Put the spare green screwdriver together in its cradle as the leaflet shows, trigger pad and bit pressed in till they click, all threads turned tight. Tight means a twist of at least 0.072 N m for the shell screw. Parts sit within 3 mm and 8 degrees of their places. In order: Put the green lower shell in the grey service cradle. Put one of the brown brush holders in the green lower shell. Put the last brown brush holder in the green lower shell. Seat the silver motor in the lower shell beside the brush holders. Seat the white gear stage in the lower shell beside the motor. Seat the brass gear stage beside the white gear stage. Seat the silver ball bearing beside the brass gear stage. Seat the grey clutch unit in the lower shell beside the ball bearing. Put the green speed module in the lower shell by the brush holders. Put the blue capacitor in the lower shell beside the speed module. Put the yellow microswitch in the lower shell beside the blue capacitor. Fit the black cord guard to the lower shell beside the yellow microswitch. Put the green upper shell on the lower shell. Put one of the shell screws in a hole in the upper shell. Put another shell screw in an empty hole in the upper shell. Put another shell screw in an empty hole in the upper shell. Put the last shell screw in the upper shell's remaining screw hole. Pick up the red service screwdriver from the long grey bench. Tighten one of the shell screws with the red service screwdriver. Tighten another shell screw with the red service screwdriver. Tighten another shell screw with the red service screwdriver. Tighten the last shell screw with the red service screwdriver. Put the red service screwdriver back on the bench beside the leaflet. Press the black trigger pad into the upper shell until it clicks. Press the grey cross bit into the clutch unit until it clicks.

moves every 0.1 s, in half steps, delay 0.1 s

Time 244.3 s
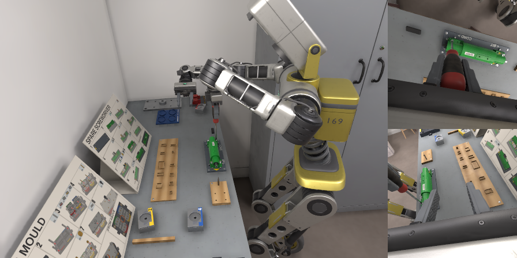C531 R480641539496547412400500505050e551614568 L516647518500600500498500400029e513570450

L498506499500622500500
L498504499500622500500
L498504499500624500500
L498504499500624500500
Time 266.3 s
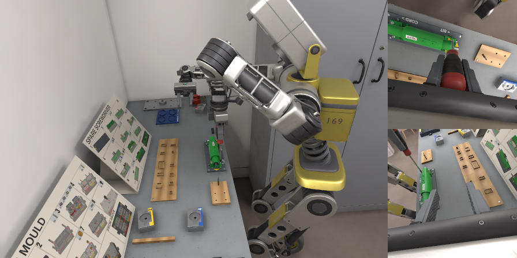C531 R480641539496547412400500505050e551614567 L518647474500600500503500400029e512549416

L498504499500616500500
L498504499500622500500e476534485
L498506499500624500500
L497506501500624500500
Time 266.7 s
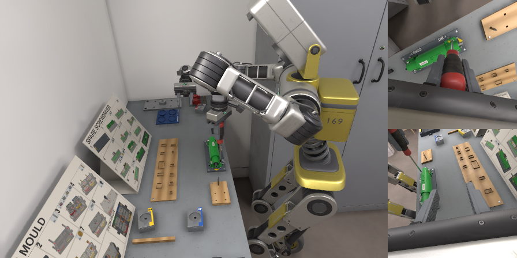C531 R480641539496547412400500505050e551614568 L518647475500600500431500428029e507555413

L497504501500624500500
L498504499500624500500e482530490
L500506500500624500500
L500506500500624500500
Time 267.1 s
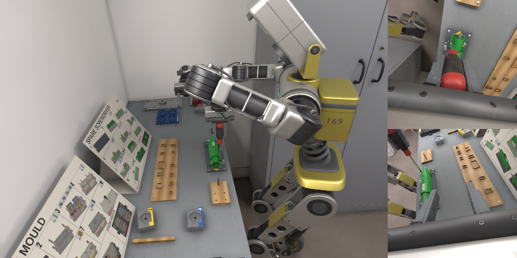C531 R480641539496547412400500505050e551614568 L518647475500600500400500509029e503562411

L500506500500624500500e488526493
L498506499501624498500
L498504499501624498500
L500506500500624500500e491524496
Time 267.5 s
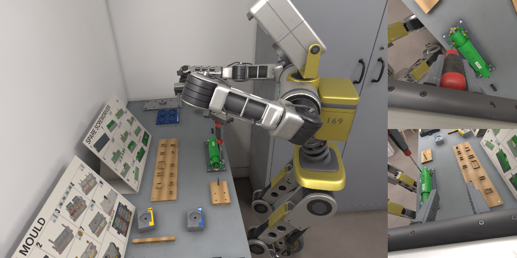C531 R480641539496547412400500505050e551614567 L518647475500600500445500584029e500567409

L500506500500624500500
L500506500500624500500
L500504500500624500500e492524494
L500506500500624500500
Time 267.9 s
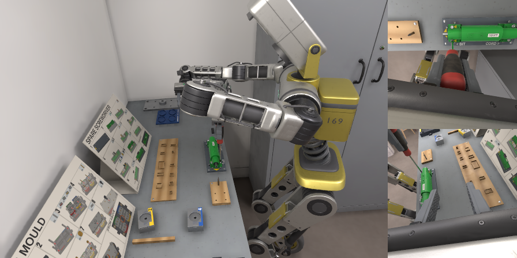C531 R480641539496547412400500505050e551614567 L518647475500600500531500595029e498572408

L500506500500622500500e493520495
L498504499501610498500
L498504499501594498500
L500504500500558500500
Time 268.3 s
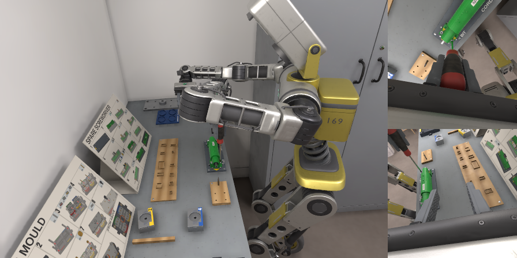C531 R480641539496547412400500505050e551614567 L518647475500600500592500539029e497576408

hold
hold
hold
L500496500e503490499
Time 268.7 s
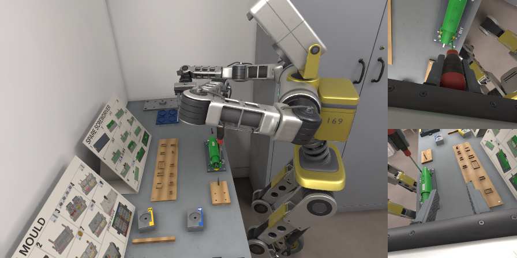C531 R480641539496547412400500505050e551614568 L518647475500600500599500515029e497577407

L500488500500496500500
L500488500500464500500
L498494499500428500500
L498498499500400500500
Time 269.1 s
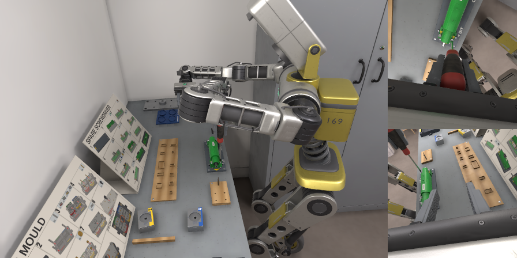C531 R480641539496547412400500505050e551614568 L518645475500600500597500525029e498575407

L500500500500386500500e505480502
L499500502500380500500
L499500502500378500500
L500500500500378500500e509476504
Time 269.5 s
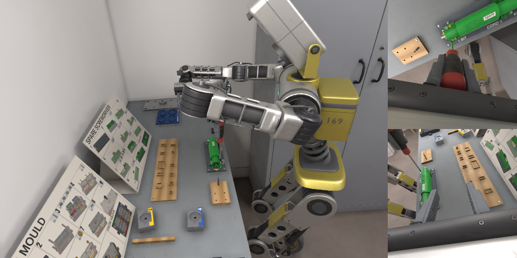C531 R480641539496547412400500505050e551614567 L518645475500600500550500587029e499572408

L498498499500378500500
L498498499500378500500
L500500500500378500500e511474505
L500500500499380502500
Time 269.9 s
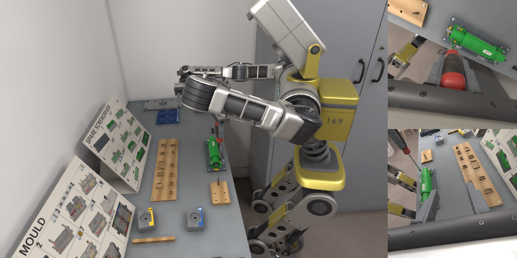C531 R480641539496547412400500505050e551614567 L518645475501600500463500593029e500567408

L500500500499380502500
L498500499500378500500e515472506
L500500500500378500500
L501498498500378500500
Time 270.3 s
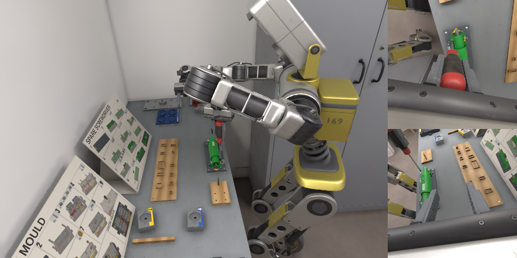C531 R480641539496547412400500505050e551614567 L517645475500600500404500529029e503561410

L501498498500378500500e521466511
L501500498500378500500
L500500500499380502500
L500500500499380502500
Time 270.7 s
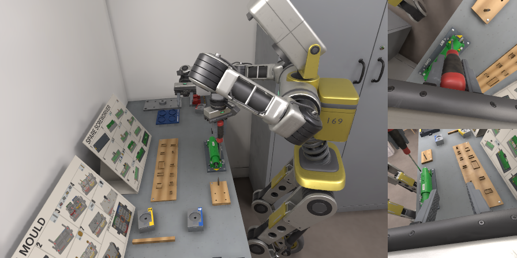C531 R480641539496547412400500505050e551614567 L517645475501600500418500443029e507554413

L500498500500380500500
L501498498500390500500e531466520
L501502498500408500500
L502510501500446500500
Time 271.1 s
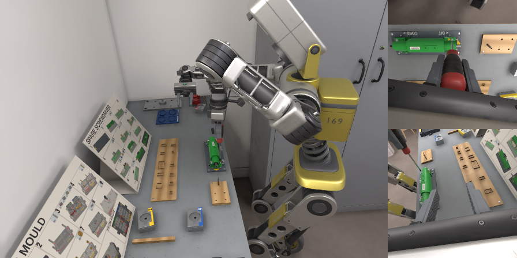C531 R480641539496547412400500505050e551614567 L518645474500600500489500401029e513548416

L500516500500486500500
L500512500500534500500
L500504500500574500500
L498504499500602500500
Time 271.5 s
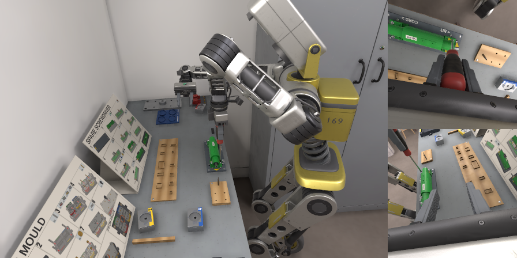C531 R480641539496547412400500505050e551614567 L518647475500600500504500400029e514547418

L498506499500616500500
L498506499500622500500
L498506499500624500500e476534485
L498506499500624500500
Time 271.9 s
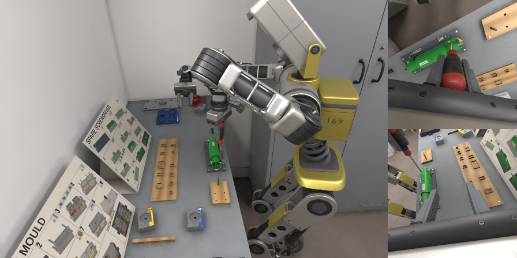C531 R480641539496547412400500505050e551614567 L518647475500600500431500428029e508554414

L498506499500624500500
L498506499500624500500
L497506501500624500500e482530490
L497506501500624500500
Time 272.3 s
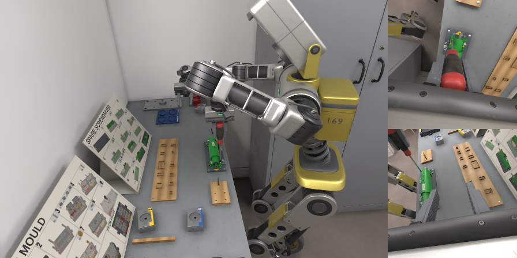C531 R480641539496547412400500505050e551614567 L518647475500600500400500509029e504561411

L500506500500624500500
L500506500500624500500e488528493
L500506500501624498500
L498504499501624498500e490526493
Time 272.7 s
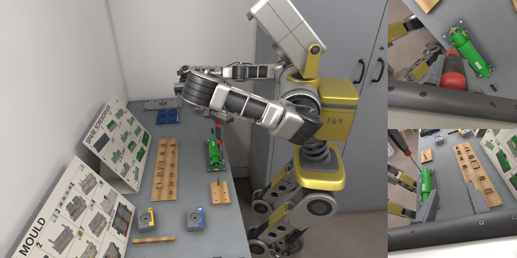C531 R480641539496547412400500505050e551614567 L518647475500600500445500583029e501566410

L500504500501624498500
L500506500500624500500
L500506500500624500500e493522497
L500506500501624498500
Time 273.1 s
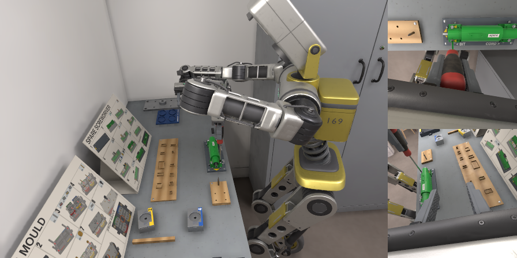C531 R480641539496547412400500505050e551614568 L518647475500600499531501595029e499571409

L501506498501622498500
L501506498501612498500e493520495
L501506498501594498500
L500504500500558500500
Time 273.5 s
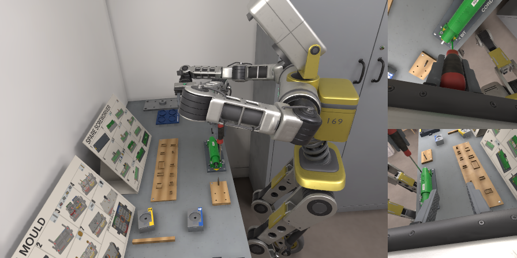C531 R480641539496547412400500505050e551614568 L518647475500600500592500539029e498575408

hold
hold
hold
L500496500
L499488497501496498500
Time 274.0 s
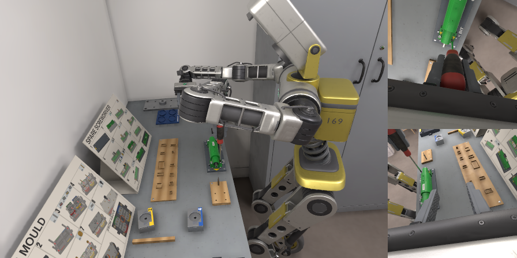C531 R480641539496547412400500505050e551614568 L518647475500600500599500515029e497576408

L498488499501464498500
L500494500500428500500e505482502
L500498500499400502500
L500500500499386502500
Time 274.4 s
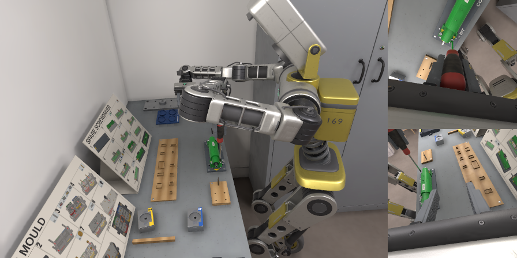C531 R480641539496547412400500505050e551614567 L518645475500600500592500540029e498574407

L500500500500380500500e507480503
L499500502500378500500
L499498502500378500500
L499500502502378501500e509474504
